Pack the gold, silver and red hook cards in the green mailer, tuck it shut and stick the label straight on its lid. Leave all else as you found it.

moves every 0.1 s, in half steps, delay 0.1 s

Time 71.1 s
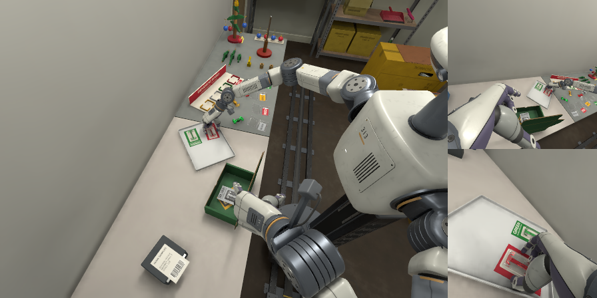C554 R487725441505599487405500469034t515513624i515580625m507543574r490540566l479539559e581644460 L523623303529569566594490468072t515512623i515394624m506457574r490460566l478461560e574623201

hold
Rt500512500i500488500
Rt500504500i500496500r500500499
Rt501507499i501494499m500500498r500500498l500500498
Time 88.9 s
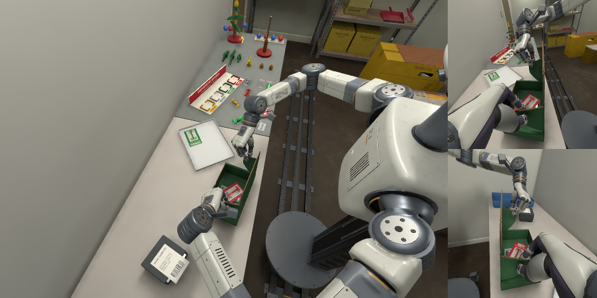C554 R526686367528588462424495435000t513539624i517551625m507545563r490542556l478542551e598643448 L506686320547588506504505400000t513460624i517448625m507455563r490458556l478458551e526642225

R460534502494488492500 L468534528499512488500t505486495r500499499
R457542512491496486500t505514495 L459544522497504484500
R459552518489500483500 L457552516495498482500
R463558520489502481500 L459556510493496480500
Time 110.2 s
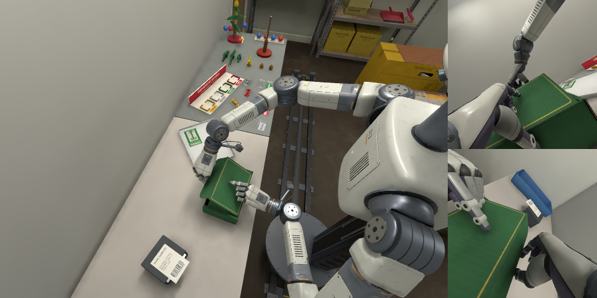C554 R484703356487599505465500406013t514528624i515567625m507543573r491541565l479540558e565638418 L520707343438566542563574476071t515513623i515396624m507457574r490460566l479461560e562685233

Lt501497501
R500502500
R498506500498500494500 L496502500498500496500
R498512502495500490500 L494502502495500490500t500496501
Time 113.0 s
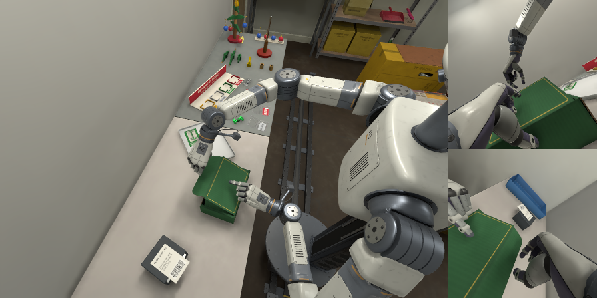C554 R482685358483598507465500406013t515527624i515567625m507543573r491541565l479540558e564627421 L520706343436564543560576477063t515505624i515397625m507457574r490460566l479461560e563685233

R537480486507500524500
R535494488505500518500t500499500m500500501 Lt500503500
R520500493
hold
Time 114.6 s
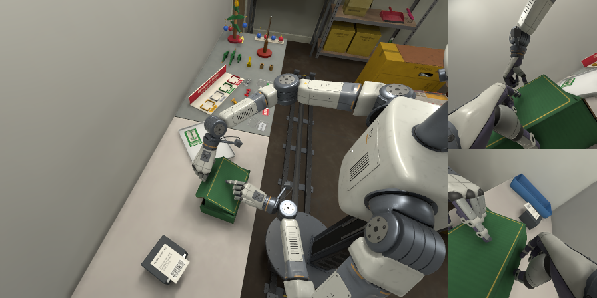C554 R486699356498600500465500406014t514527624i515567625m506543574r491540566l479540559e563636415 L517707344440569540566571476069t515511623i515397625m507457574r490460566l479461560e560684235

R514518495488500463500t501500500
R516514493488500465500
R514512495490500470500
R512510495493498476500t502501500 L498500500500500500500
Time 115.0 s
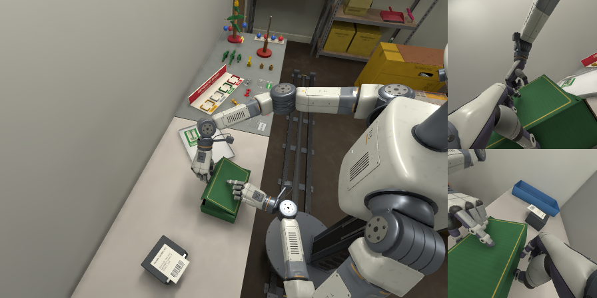C554 R489702355521597492465500406014t514527624i515567625m506543574r491540566l479540559e560640406 L517707344440569541566571476071t515513623i515397625m507457574r490460566l479461560e560684235

hold
R504502498498500494500 Lt500497501
Lt499496501
R502502500500500500500
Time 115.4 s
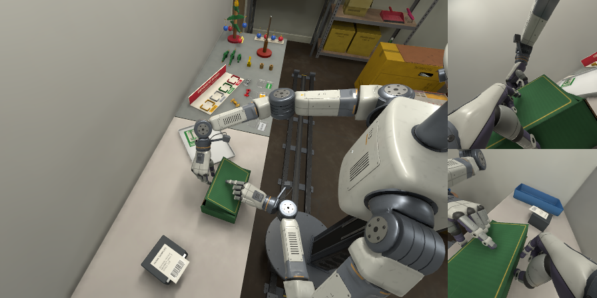C554 R490702354527596489465499406013t514527624i515567625m506543574r491540566l479540559e559640402 L517707344441570540566571476071t515513623i515397625m507457574r490460566l479461560e560684235

Rt503500500 Lt499495501
R500508500 L496502500498500496500
R500518500500500496500 L492502502495500486500t499494502
R500526500 L488504503493500480500
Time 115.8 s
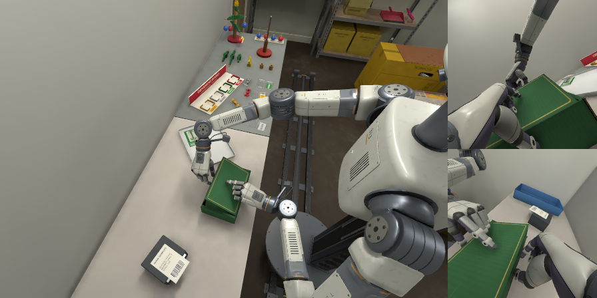C554 R490703354527596489466499406013t514527624i515567625m506543574r491540566l479540559e558641401 L517708344443572539569568475070t515512623i515397625m507457574r490460566l479461560e559684235

R498530498500500496500 L486504503493500480500
R492524502 L488506503493500480500
R484510505502500502500i499500500 L488506503493500482500t499494502
R480488507502500508500 L488508503493500482500
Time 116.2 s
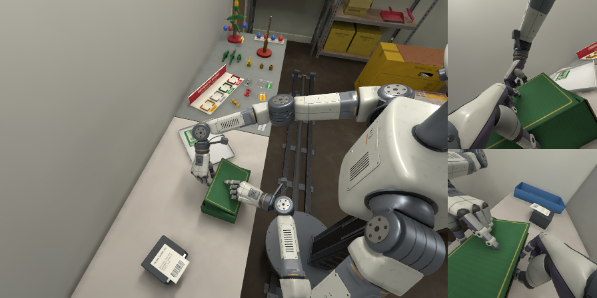C554 R489707355529595489466500406013t515527624i515566625m506543574r491540566l479540559e557642394 L515709345453581536577557472069t515511624i515397625m507457574r490460566l479461560e556683236

R480460507505500514500t503500501e500474540 L490510503493500480500i500499499
R488440505507500520500 L490512505493500480500i499500500
R506434500509500524500t499500500i501500500 L490512505493500482500i499501500
R530450490509500524500 L492512502493500484500t500499500
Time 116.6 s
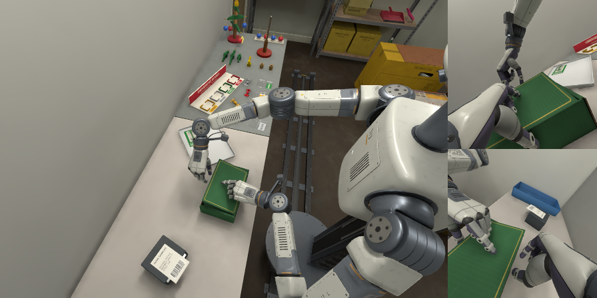C554 R486698355518598494466500406013t517527625i515567625m507543574r491540566l479540559e559637406 L514710345463587533583547469066t514507624i515395624m507457574r490460566l479461560e553683238

R549474485507500522500 L494510500495500486500t500501500
R551506481505500518500t499500500 L496510500
R533538486503500514500i499500500e522508535 Lt500502500i500502501
R516556493502500508500 Lt501502500
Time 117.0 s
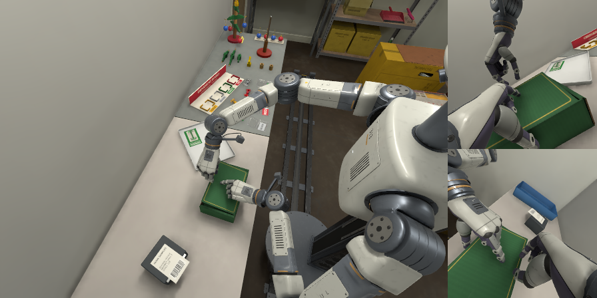C554 R494697353505600498466500406013t515527625i516567625m506543574r491540566l479540559e565635419 L514711345467589531585542468068t514509624i515395624m507457574r490460566l479461560e552682238

R502558498
R498546500 Lt500501500
R498538500 Lt500501500i500502501
R500530500 L502494500i500501500
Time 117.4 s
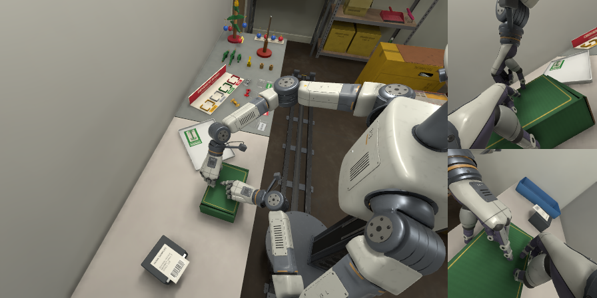C554 R494706353503600499466500406014t515527625i515567625m507543574r491540566l479540559e566639418 L514712345468590531585541468068t515510624i515397625m507457574r490460566l479461560e552682239

R500526500 L508482498i500499500
R500518500 L514470495500500502500
L518460493500500504500
R500500500 L511458481
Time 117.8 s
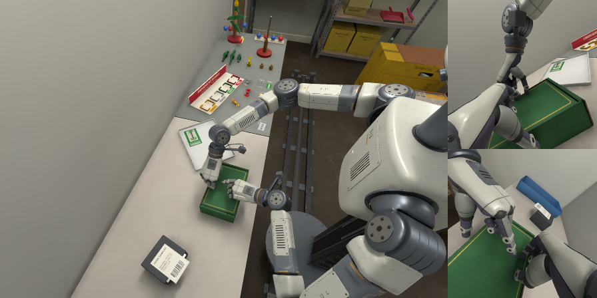C554 R494709353503600499466500406014t515526625i515567625m507543574r491540566l479540559e566641417 L516707344467589531585542468069t515510624i515396624m507457574r490460566l479461560e551681238

R500482500t500501499 L496456460
R502460506 L481462439
R507440516e508462532 L474470425
R509446520t500499500 L478482437
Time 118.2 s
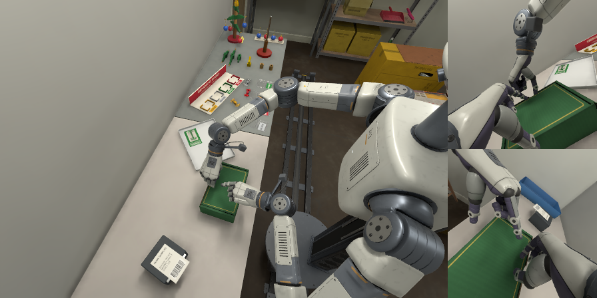C554 R495702354503600499466500406013t515527624i515567625m507543574r491540566l479540559e566637420 L513699334467589531585543468069t515510624i515396624m507457574r490460566l479461560e550674228

R507470514 L488492467
R502492504
hold
hold
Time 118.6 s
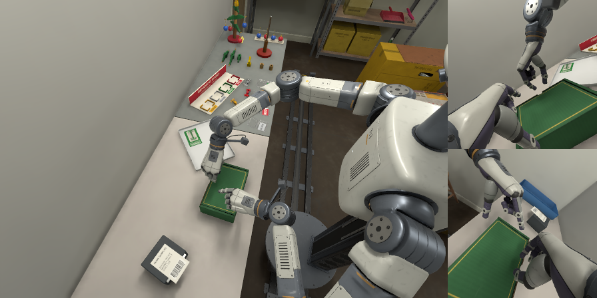C554 R496699355503600499466500406013t515527624i515567625m507543574r491540566l479540559e567635422 L512698330467589531585543468069t515510624i515396624m507457574r490460566l479461560e550670223

hold
Li501500500m499500504
Lt500501500i504499500m499498520
L500500500t500502499i507498500m498477541
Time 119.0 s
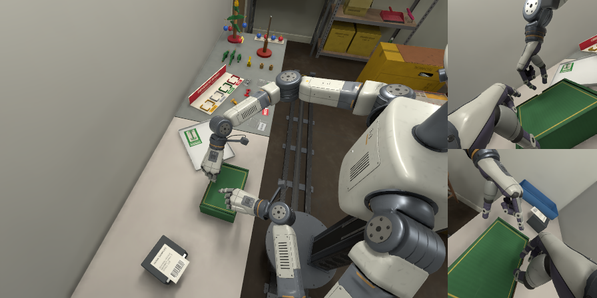C554 R496698355503600499466500406013t515527624i515567625m507543574r491540566l479540559e567635422 L512698330467589531585543468069t515510624i517396624m506457582r490460566l479461560e550670223

Li507498500m500445544
Lm501448528
Lm502466507
Lm501483499
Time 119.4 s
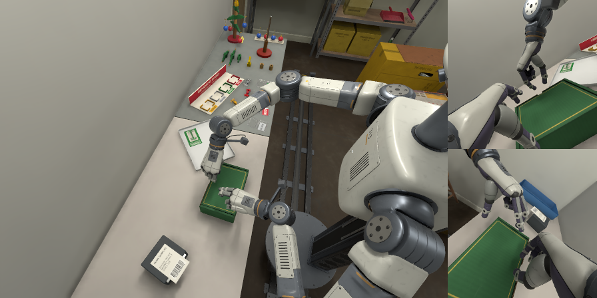C554 R496699355503600499466500406013t515527624i515567625m507543574r491540566l479540559e567635422 L512698330467589531585543468096t515512623i523394624m506403626r490460566l479461560e550670223

Lm500491499
hold
Ri500501500
Rt515507500i500511501m499501503r499500502
Rt538523493i500536497m498511532r499500516l500498505
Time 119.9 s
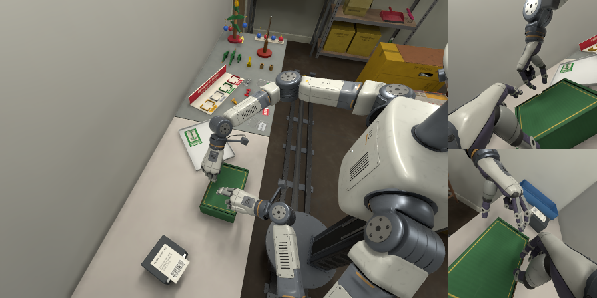C554 R496699355503600499466500406014t516527624i515568626m506543574r491540566l479540559e567635422 L512698330467589531585543468096t515512623i523394624m506394625r490460566l479461560e550670223

Rt549542478i503559484m496554551r496526548l496506529
Rt535555462i509556477m497598528r492577546l488540544
Rt502557456i509536478m500596493r493597515l476574525
Rt492535471i508517486r497572487l483572498
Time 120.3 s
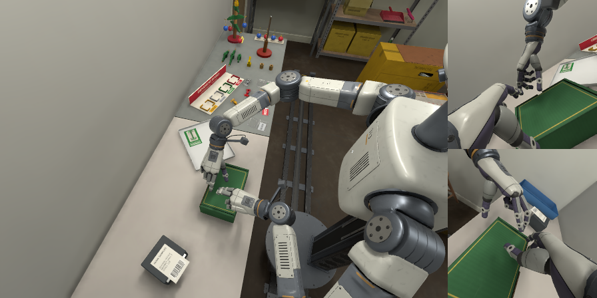C554 R496699355503600499466500406034t571576595i521631609m502619624r484590621l468559601e567635422 L512698330467589531585543468096t515512623i523394624m506394625r490460566l479461560e550670223

Rt489516488i504504496m502511492r500530483l496542483
Rt497500501i499494507m500491506r500510492l501510493
Rt496487509i492462525m499457520r501481512l502496503
Rt489473513i491430526m500413501r504433515l507460514
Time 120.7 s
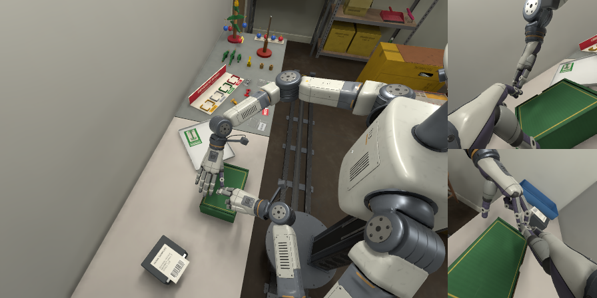C554 R496699355503600499466500406023t559600577i524636606m504642613r483640602l459617591e567635422 L512698330467589531585543468096t515512623i523394624m506394625r490460566l479461560e550670223

Rt478461508i495422514m502410464r506406482l515428494
Rt468456498i499450501m503444453r506429453l516433466
Rt477469494m502484469r503470452l505464458
Rt486485496i500494498m501497491r501495476
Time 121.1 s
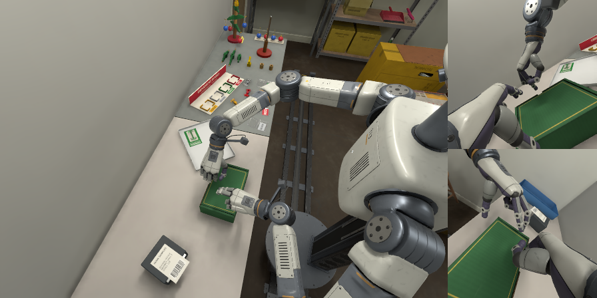C554 R496699355503600499466500406000t532555586i517555627m506545583r489542581l473540576e567635422 L512698330467589531585543468096t515512623i523394624m506394625r490460566l479461560e550670223

Rt494495497i500496499m500499494l503500494
Rt497497498i500496499m500500495l501500497
Rt498498498i501496499r500500499
Rt499499498
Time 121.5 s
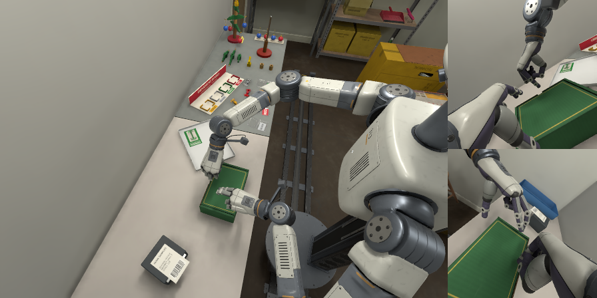C554 R496699355503600499466500406000t522545582i517550625m506543575r490540567l478538561e567635422 L512698330467589531585543468096t515512623i523394624m506394625r490460566l479461560e550670223

hold
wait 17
R502500506492498502500 L491502476504496508500t500483501i500510501m500512500
R505498514482498507500 L481502455507494514500t500482501i500512501m500513500
R509498524472496510500 L474504435507492520500t500485501i500513500m500513500
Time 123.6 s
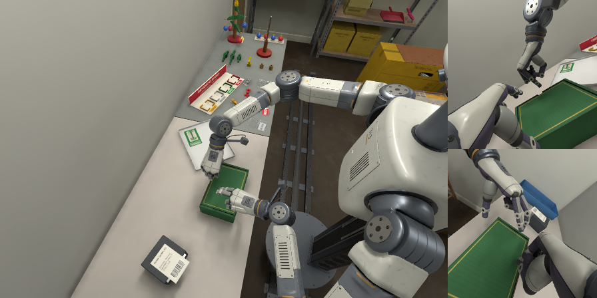C554 R496698356502600496466497406000t521545580i518548625m506544574r490540566l478538560e569637424 L511698327464588532584546470087t515503624i523401626m506401625r490460566l479461560e552668219

R516498531467496512500 L472504431507492520500t500486500i500511500m500512500
R523500545463496512500 L470506430505492520500t500485500i500512500m500512500
R531500556463496514500 L468508430505494520500t500486500i500512500m500512500
R540500564463496514500e577550546 L466510430503494522500t500490500i500512500m500512500
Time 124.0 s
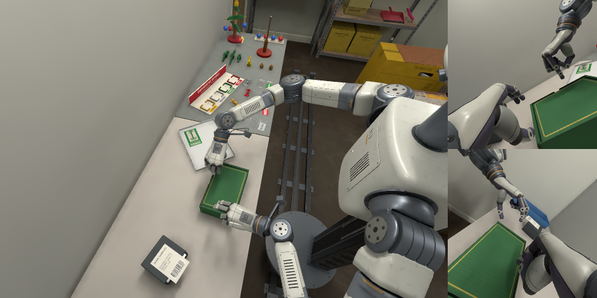C554 R499698362495596474470473408000t521545580i518548625m506544574r490540566l478538560e580648432 L505699314451581533579557477052t515484624i523416625m506417625r490460566l479461560e556659209

R548502569463496514500 L464512430501494522500t500492500i500512500m500512500
R556504569463496512500 L464512432497492520500t500494500i500512500m500511500
R562510567465496512500 L462514432495492518500t500498500i500502500m500501500
R553510553470498510500 L462516434493494518500t500499500i500504500m500503500
